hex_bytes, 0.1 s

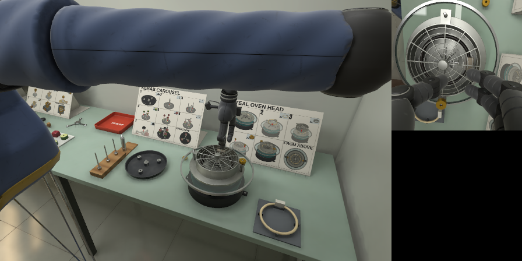R 117 498 732, -1 100 0, 34 0 94, 30, tips 0 -26 176, 15 26 178, -15 25 178. Base. Camera 725, 0 53 85, 100 0 0

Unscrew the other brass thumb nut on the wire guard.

7007D080C7FB7EB9E7CEE800800800800800800800800800800800800
